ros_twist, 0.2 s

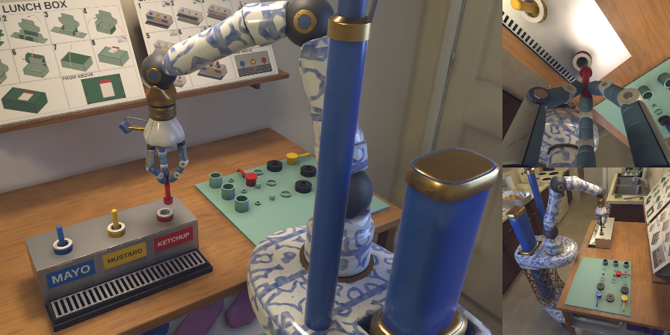R 393 239 224, 1 0 -100, 30 -95 0, 7, tips 0 -13 146, 10 5 146, -9 5 146. Base. Camera -550 630 790, 73 -49 -47, -54 -84 2

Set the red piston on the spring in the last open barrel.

twist: {linear: {x: -0.013, y: 0.021, z: -0.025}, angular: {x: 0.00, y: 0.00, z: 0.00}}
gripper: {position: 0.000}
thumb: {thumb_x: 0.000, thumb_y: 0.000, thumb_z: 0.000}
index: {index_x: 0.000, index_y: 0.000, index_z: 0.000}
middle: {middle_x: 0.000, middle_y: 0.000, middle_z: 0.000}
cmd_vel: {linear: {x: 0.000, y: 0.000}, angular: {z: 0.00}}
